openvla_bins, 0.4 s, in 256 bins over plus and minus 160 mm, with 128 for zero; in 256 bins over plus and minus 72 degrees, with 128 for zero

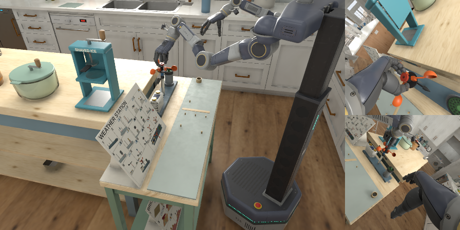R 247 -516 1631, -15 81 57, -97 0 -25, 96, tips 15 -12 123, 21 106 124, 4 106 125, -13 107 122, -28 104 102. L -60 -303 1488, 2 80 61, 76 -40 51, 32, tips 15 -23 124, 24 -70 125, 6 -71 126, -10 -40 66, -21 -39 60. Base. Camera 1705, -2 -80 -61

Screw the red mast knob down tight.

128 128 128 128 128 128 255 128 128 128 128 128 128 128 128 128 128 128 128 128 128 128 128 128 128 128 128 128 61 128 121 128 128 134 128 128 133 127 128 128 128 128 128 128 128 128 128
